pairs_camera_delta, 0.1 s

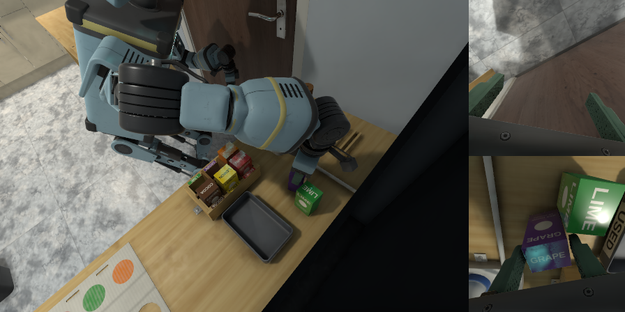R 181 41 598, 3 52 85, -48 76 -45, 58. L -7 -368 1213, 15 57 81, -3 -81 58, 110. Base. Camera 1399, -15 -57 -81

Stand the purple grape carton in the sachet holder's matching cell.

R: position x=+0 y=+0 z=+0 grip=-3 | base forward=+0 left=+0 turn_left=+0.0
